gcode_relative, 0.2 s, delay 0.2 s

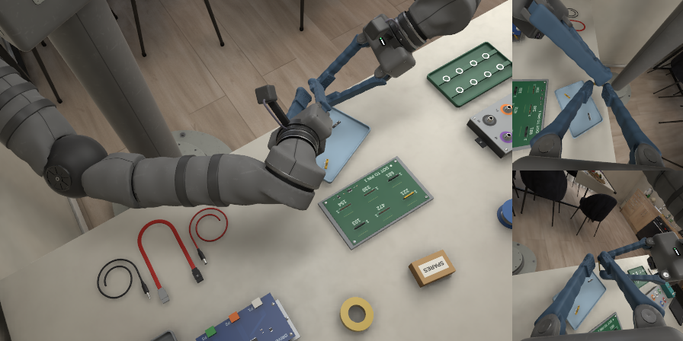R 544 113 160, -42 81 -42, 49 59 64, 12. L 561 137 143, -48 -60 -64, -82 57 8, 19. Camera 811 -296 811, -34 31 -89, 78 61 -9

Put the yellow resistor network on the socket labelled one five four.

T1 G91 G1 X0.8 Y1.1 Z-1.6
T2 G91 G1 X0.0 Y0.0 Z0.0 A0.0 B0.0 C0.0 S9.4
